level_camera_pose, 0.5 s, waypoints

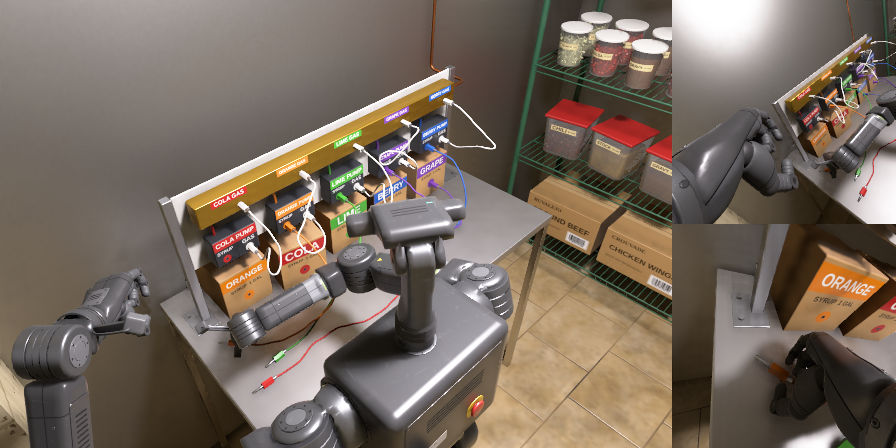R -331 1097 827, -24 97 -2, -9 0 100, 19, tips 16 23 106, 17 70 108, 6 44 74, -10 40 66, -22 39 59. L -362 647 571, 19 88 43, 16 41 -90, 18, tips 17 -24 106, 17 -70 108, 6 -44 74, -10 -40 66, -21 -39 60. Base. Camera 1103, -4 64 77, 100 6 0
R417774457476597498491500600019t500500500i500500500m500500500r500500500l500500500 L409662393519588543516541410018t500500500i500500500m500500500r500500500l500500500 B500500500

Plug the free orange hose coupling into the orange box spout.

R417777457476597498491500600016t501503500i500497500r500500499l500500499 L409662393519588543515541410019
